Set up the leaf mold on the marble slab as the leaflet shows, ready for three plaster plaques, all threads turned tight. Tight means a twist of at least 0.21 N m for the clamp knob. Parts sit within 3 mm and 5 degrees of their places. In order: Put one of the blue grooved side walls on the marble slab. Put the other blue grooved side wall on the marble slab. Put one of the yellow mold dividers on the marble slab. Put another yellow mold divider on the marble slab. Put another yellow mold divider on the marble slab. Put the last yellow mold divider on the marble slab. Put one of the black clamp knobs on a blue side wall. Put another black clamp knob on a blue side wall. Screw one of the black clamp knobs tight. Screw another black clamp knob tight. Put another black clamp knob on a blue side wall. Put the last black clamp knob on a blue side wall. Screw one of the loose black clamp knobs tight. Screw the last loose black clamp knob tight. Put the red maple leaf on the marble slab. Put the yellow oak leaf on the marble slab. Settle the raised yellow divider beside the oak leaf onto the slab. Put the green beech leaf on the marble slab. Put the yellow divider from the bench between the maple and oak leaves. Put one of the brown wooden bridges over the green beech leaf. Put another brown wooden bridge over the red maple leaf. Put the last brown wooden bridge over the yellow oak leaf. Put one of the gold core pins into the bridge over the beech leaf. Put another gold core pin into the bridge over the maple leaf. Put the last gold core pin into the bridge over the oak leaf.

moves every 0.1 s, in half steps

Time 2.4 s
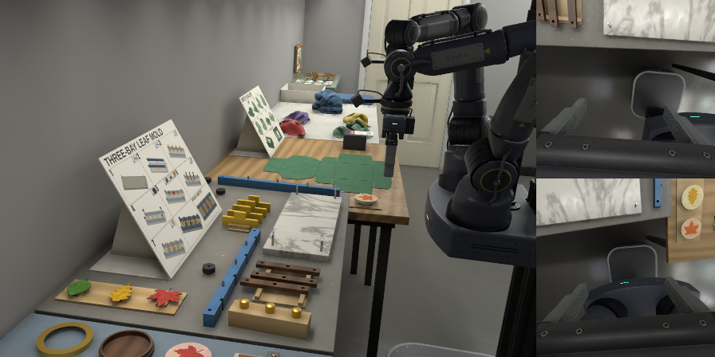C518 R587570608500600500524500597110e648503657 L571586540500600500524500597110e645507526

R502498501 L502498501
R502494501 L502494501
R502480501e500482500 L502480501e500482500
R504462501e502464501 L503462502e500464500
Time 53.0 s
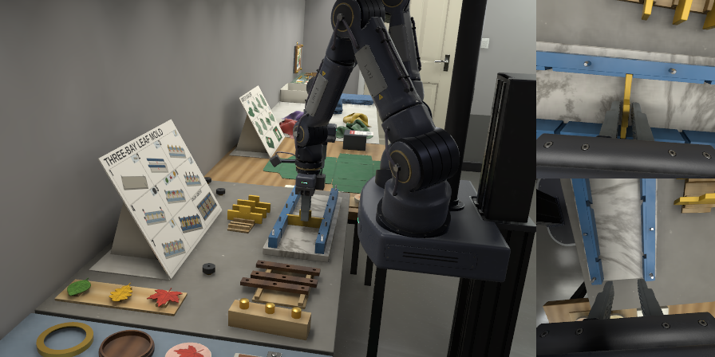C518 R538612628499600500402499520034e587492638 L527632573500600499522501598016e547502546

R505498517500524500500 L501470498
R508498535500552500500 L499444502502500501508
R511498550500574500500 L480436512
R514500557500582500500 L459450523500502500500
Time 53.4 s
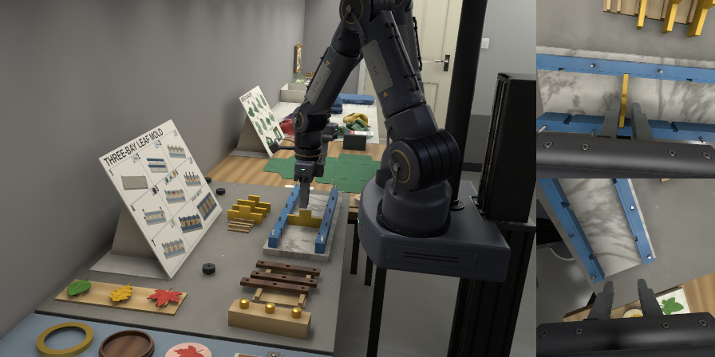C518 R539612636499600500417500555034e588492638 L525622575499600500522500598016e550498540

R511500560500584500500 L432472541
R512500556500580500500 L414490554500504500500
R511498544501564498500 L404498559500504500500
R508498532501546498500 L402498560500504500500
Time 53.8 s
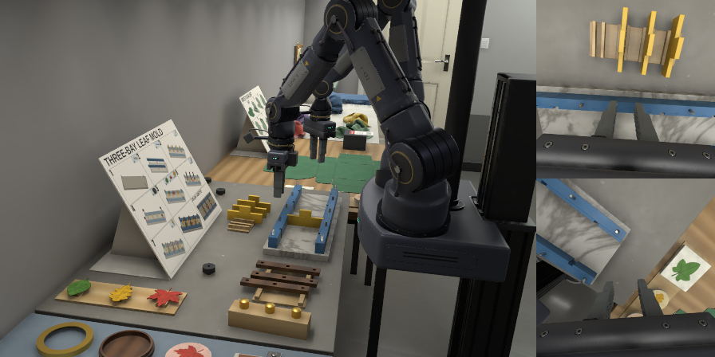C518 R541612646500600500451500587034e590492638 L509620584500600499524501597024e543503543

R504498514500524500500 L407500556500504500500
R502498504 L416504551502504501500
L436512539
L459516526502502501500
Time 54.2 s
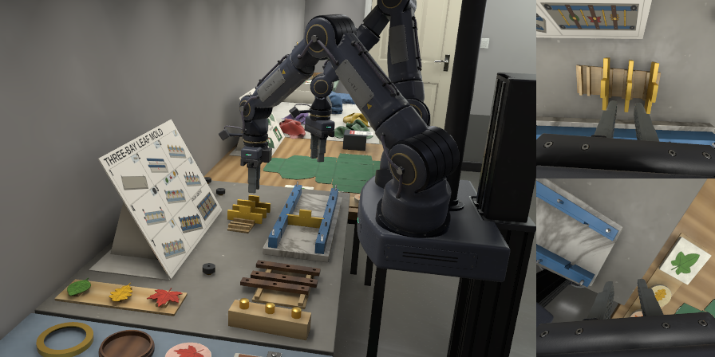C518 R541612648500600499461500592034e590492639 L492621595500600499526501596024e533513550

L480512512
hold
hold
hold
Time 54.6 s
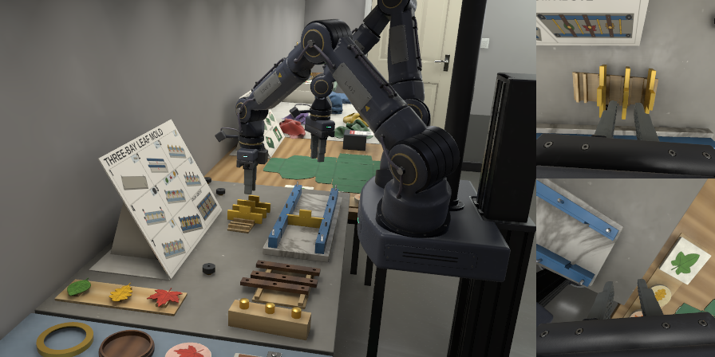C518 R541612648500600500461500592034e590492639 L490622597500600500527500596024e532516551

hold
L501516498
L501532498
L502542497
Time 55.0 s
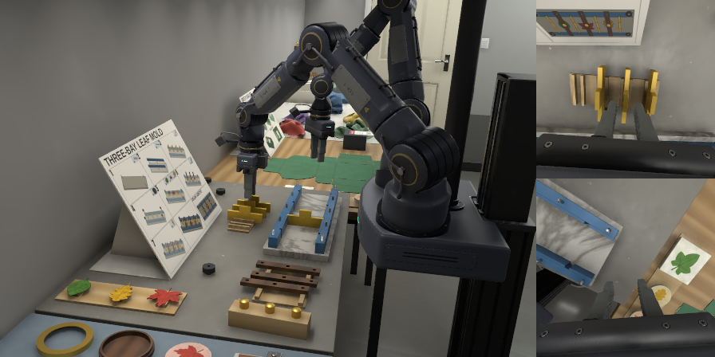C518 R541612648500600500460500592034e590492639 L490627597500600500527500596024e531517552

L501542498
L502540497
L501532498
R502498497 L501520498
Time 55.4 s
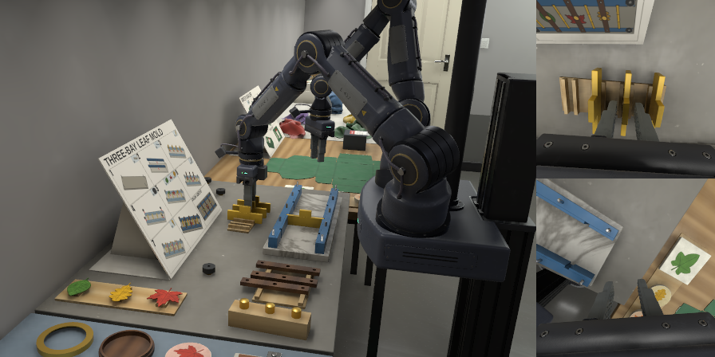C518 R541612648500600500460500592034e590492639 L490635597500600500527500596024e529522555

hold
hold
L502498497500500500476
hold
hold
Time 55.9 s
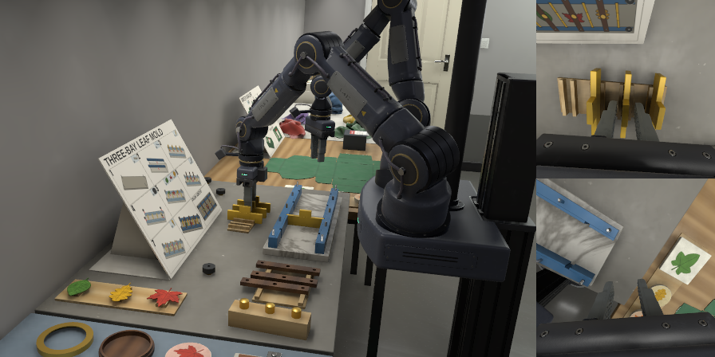C518 R542612648500600500460500592034e590492639 L490635597500600500527500596022e528522555

hold
hold
hold
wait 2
L501464498
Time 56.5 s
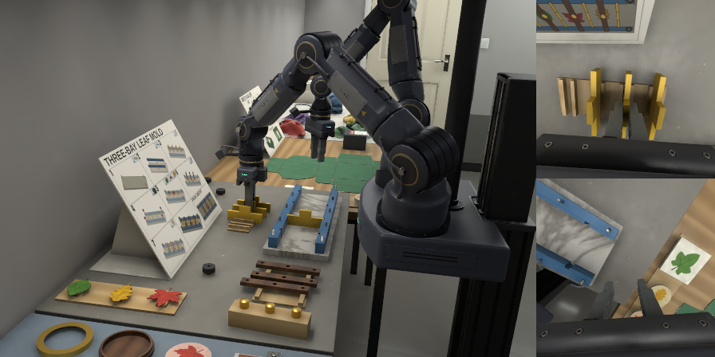C518 R542612648500600500460500592034e590492639 L490635597500600500527500596007e528522555

L504430498
L521412499
L548420497500498500500
L587442500500496500500
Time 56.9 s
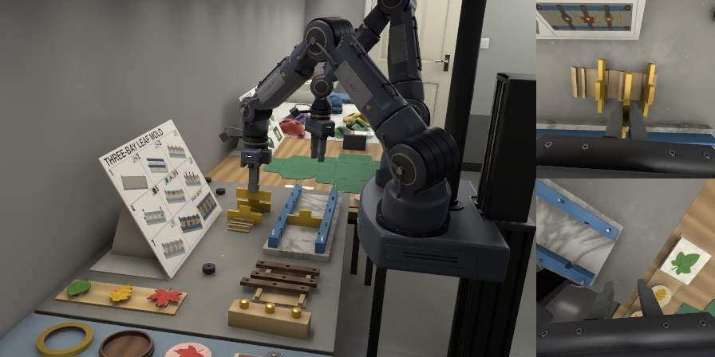C518 R541612648500600500460500592034e590492639 L494620597500600500527500596007e534513550

L617470501500496500500
L632490500500496500500e577458505
L635498500500496500500
L618508499500496500500
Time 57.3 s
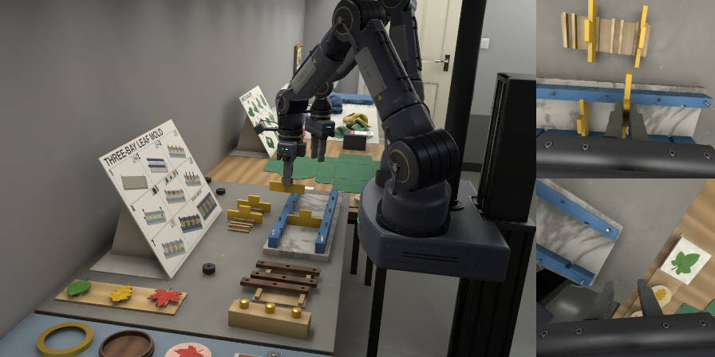C518 R542612648500600499461500592034e590492639 L516617597499600500524500597007e550503550

L590516500500496497500
L560530499
L531538499
L512528497500500500500
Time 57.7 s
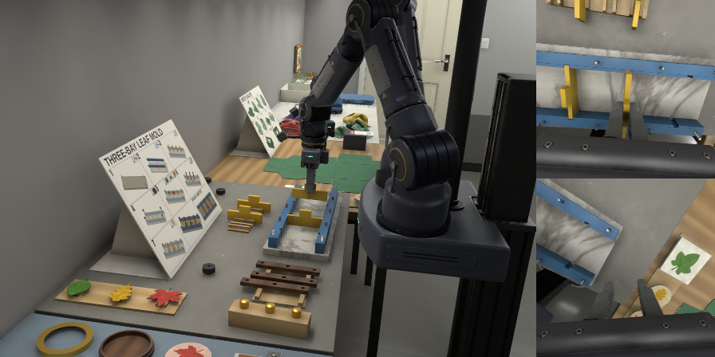C518 R542612648500600500461500592034e590492639 L532621597500600499522501598007e556503553

hold
hold
L501498498
hold
L501502498
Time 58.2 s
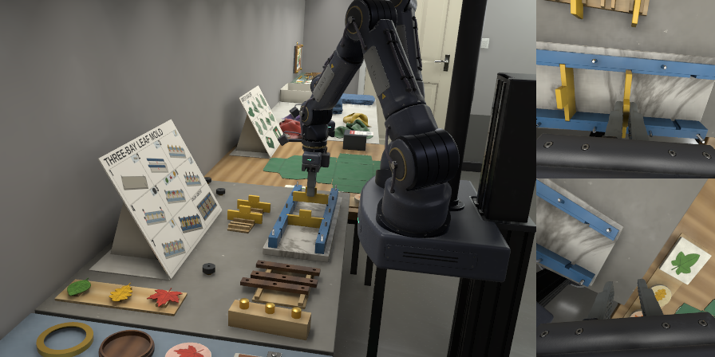C518 R542612648500600500460500592034e590492639 L533624597500600499522500598007e555504554

L501504498
L501506498
L501508498
L502510497
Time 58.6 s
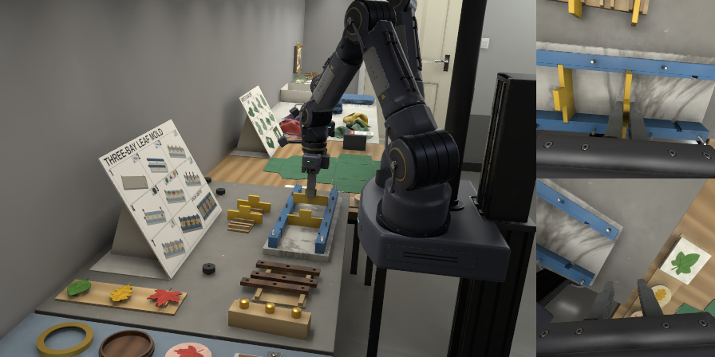C518 R542612648500600500460500592034e590492639 L533625598500600500522500598007e555505555

L502512497
L502512497
L500510497
L500510497
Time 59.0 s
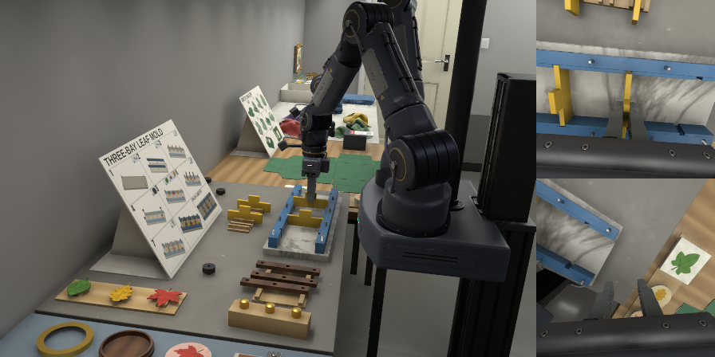C518 R542612648500600500460500592034e590492639 L533628597500600499522501598007e554506556

L501510498
L501510498
L501510498
L502512497
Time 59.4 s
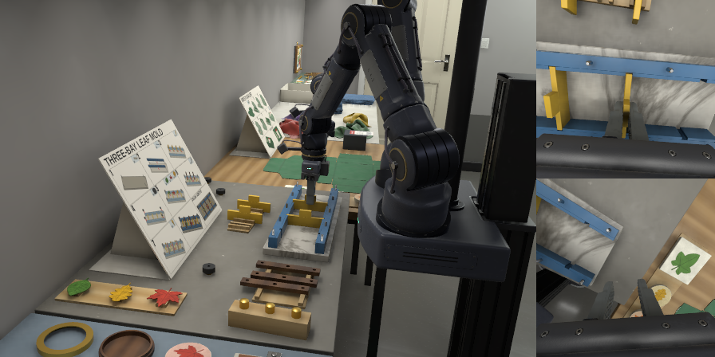C518 R542612648500600500460500592034e590492639 L533630597500600499522501598007e554507558

L502510497
L501506498
hold
hold
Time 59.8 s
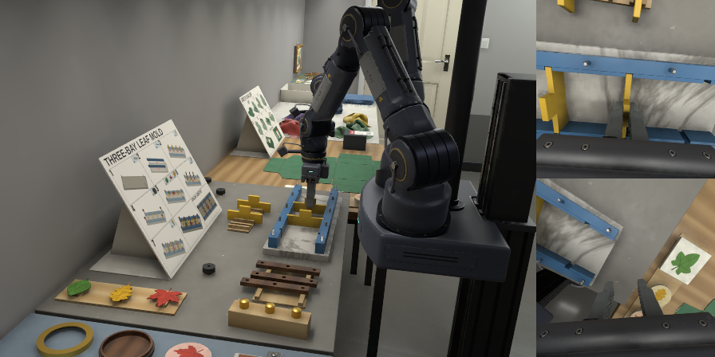C518 R542612648500600500460500592034e590492639 L533632597500600499522500598007e553508559

L501500498500500500510
L501500498500500500509
hold
hold
L502498497
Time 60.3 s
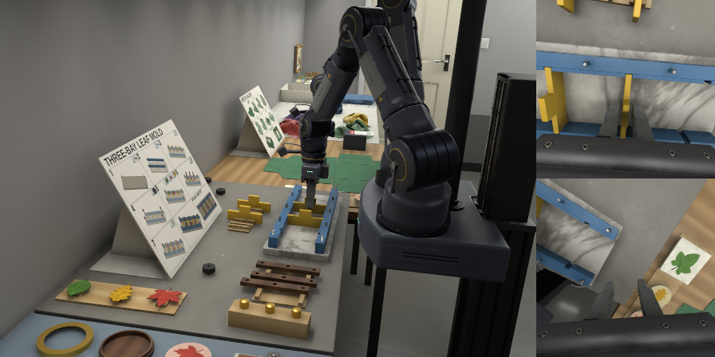C518 R541612648500600500460500592034e590492639 L533632597500600499522501598017e553508559

hold
hold
hold
hold
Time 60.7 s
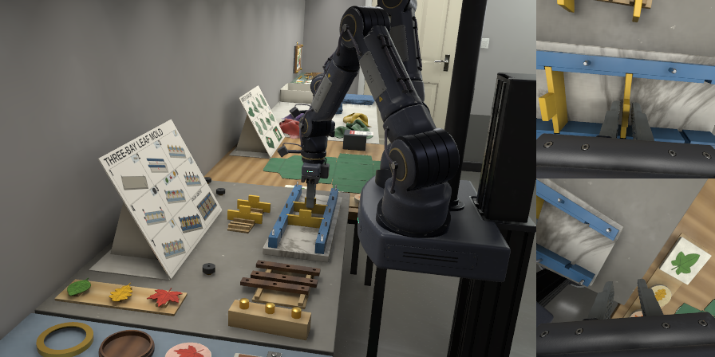C518 R542612648500600500460500592034e590492639 L533632597500600499522501598016e553508559

hold
hold
hold
R520474516500510500500 L501466498
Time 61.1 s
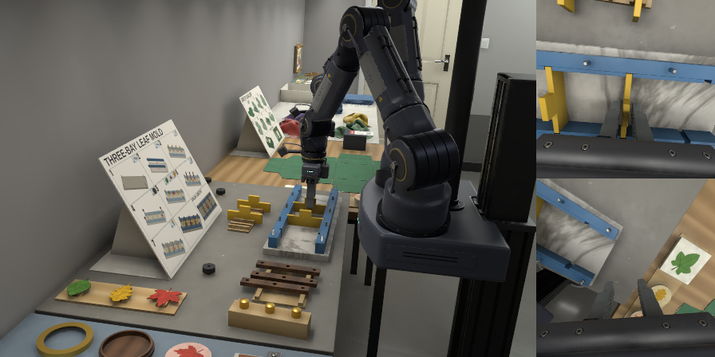C518 R542612648500600499461500592034e590492639 L533631597500600499522501598016e553508559

R541450535500522500500 L496434499502500501508
R561426551500532500500 L465430508502502501500
R569418558500536500500 L429456515
R571412564501538498500 L395480524500504500500
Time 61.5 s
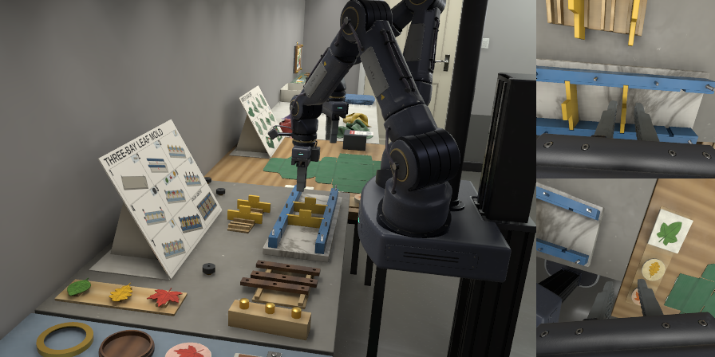C518 R554597659499600499483500598034e608490633 L523620600500600500523500597024e552504553

R573412563501538498500 L379494527500504500500
R576408565501538498500 L374500527500504500500
R574412564500536500500e558508469 L383502525500504500500
R571414562500536500500 L410510520502504501500
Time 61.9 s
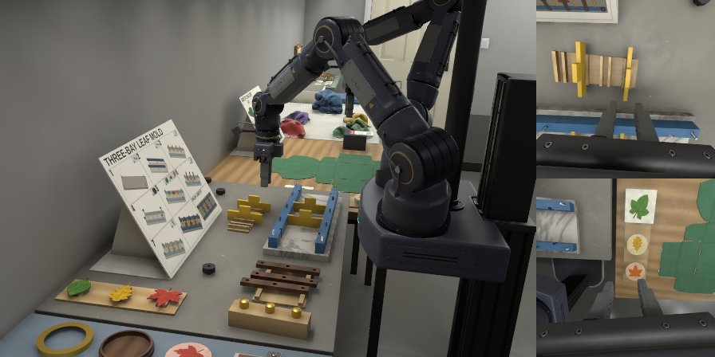C518 R569579673499600500509500600034e623491625 L498620606500600499526500597024e538514556

R566422555501534498500 L440518514
R553438542500528497500 L472514506
R538456530500520497500 L490506500
R519478515
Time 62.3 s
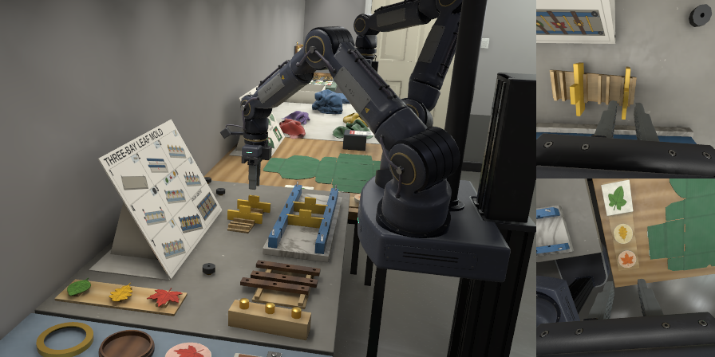C518 R578567681500600499527501596034e627491621 L492623608500600500527500596024e534520557

hold
hold
hold
hold
L501514498
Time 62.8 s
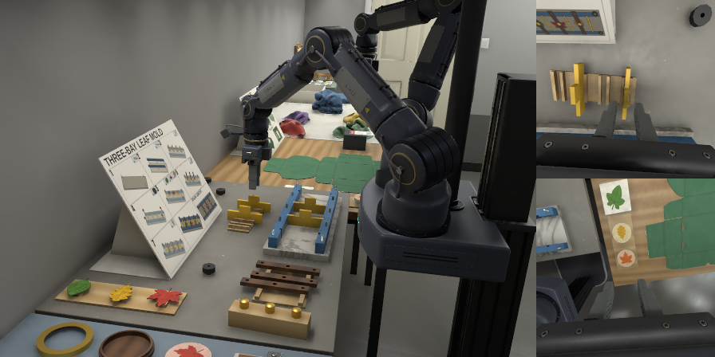C518 R579567681500600500527500596034e627491621 L492623608500600500527500596024e534520557

L501532498
L501542498
L503542500
L503538500
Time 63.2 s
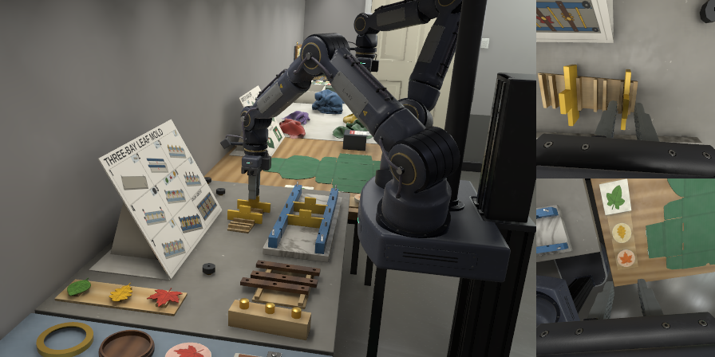C518 R579567681500600500526500596034e626491621 L492631608500600500527500596024e532524559

L502534497
L500520497
hold
L501498498
L502496497500500500476
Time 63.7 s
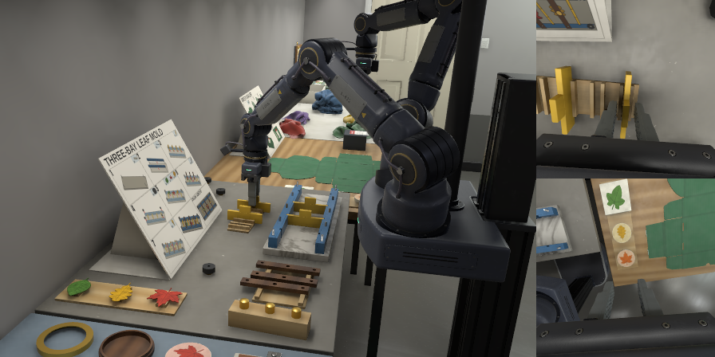C518 R579567681500600500526500596034e627491621 L492635608500600500527500596024e531526561

hold
L501498498
hold
hold
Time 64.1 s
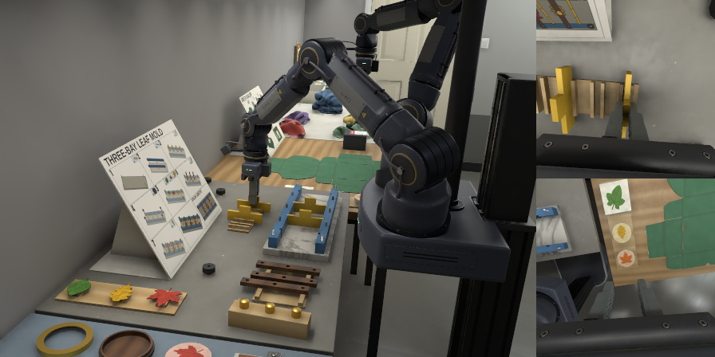C518 R579567681500600500526500596034e627491621 L492635608500600500527500596007e531526561

hold
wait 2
L501470498
L504440498
L514420501
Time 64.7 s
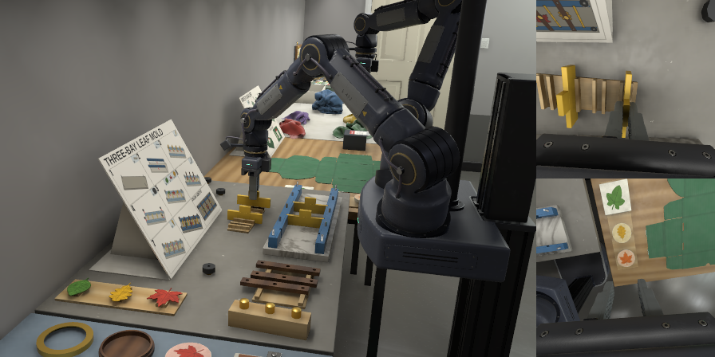C518 R579567681500600500526500596034e626491621 L492629608500600500526500596007e532523559

L531422506
L562438518
L590462528500498500500
L609482533500496500500
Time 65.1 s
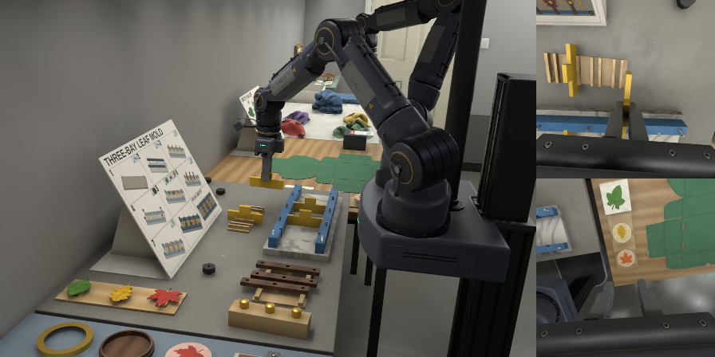C518 R579567681500600500526500596034e626491621 L504617611500600500526500597007e541514558

L615494535500496500500
L616500534500496500500
L612502533500496500500
L593508528
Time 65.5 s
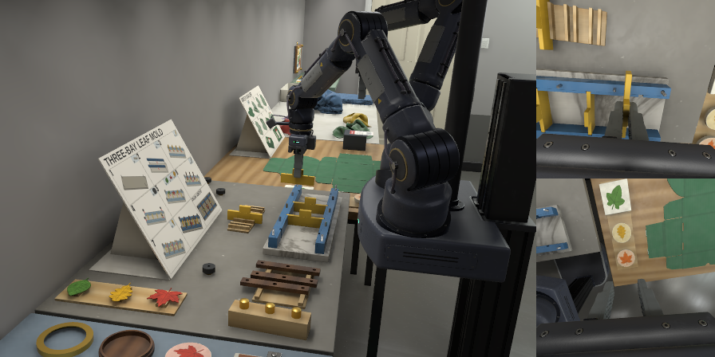C518 R579567681500600500527500596034e626491621 L527617618499600500523500597007e554511562

L575516521501498498500
L546528513
L523534506
L508524499
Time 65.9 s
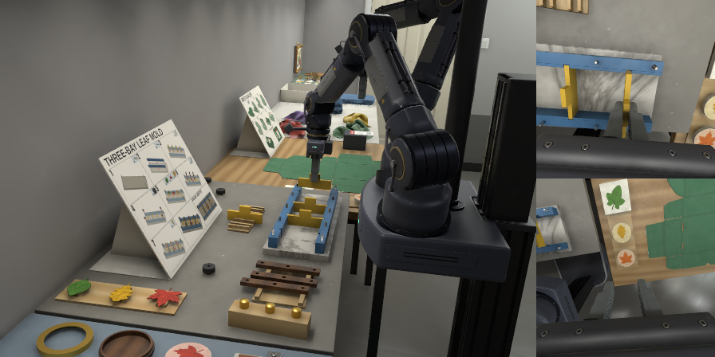C518 R579567681500600500526500596034e626491621 L538622622500600500522500598007e559513566

L504508498500500500500
hold
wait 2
L500500497
L500502497
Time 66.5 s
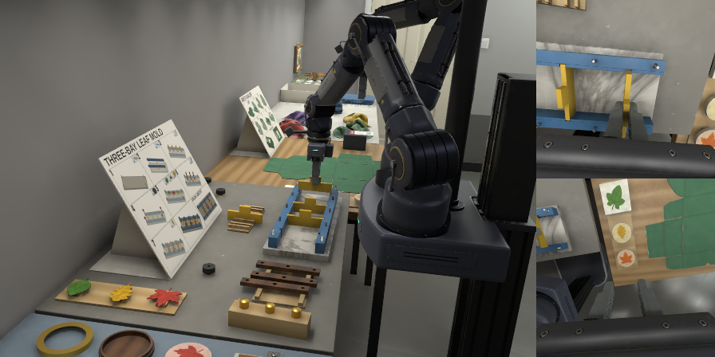C518 R579567681500600500526500596034e627491621 L538623622500600500522500598007e559513566

L500506497
L501508498
L501510498
L501510498
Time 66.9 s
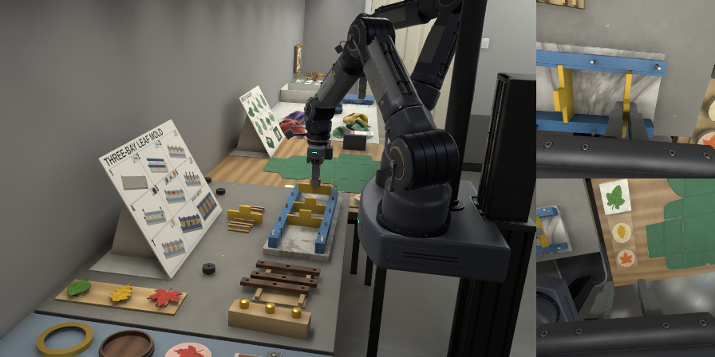C518 R579567681500600500526500596034e626491621 L538625622500600500522500598007e559514567

L501508498
L501508498
L501510498
L500510497
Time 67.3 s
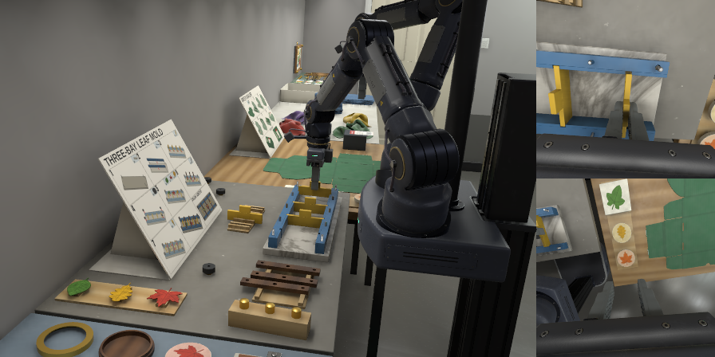C518 R579567681500600500526500596034e627491621 L538628622500600500522500598007e559515568

L500510497
L502508497
L502510497
L501508498
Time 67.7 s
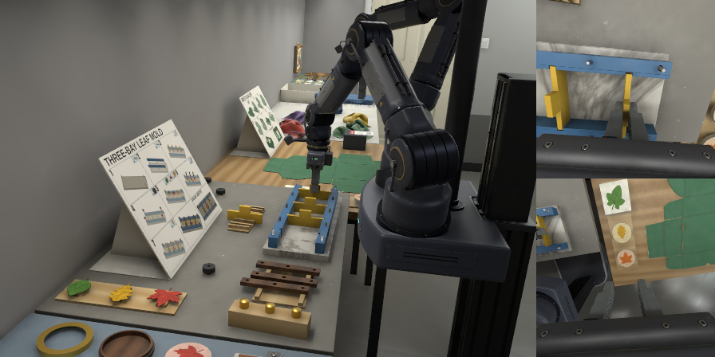C518 R579567681500600500526500596034e627491621 L538630622500600500522500598007e558516569

L501510498
L501508498
hold
hold
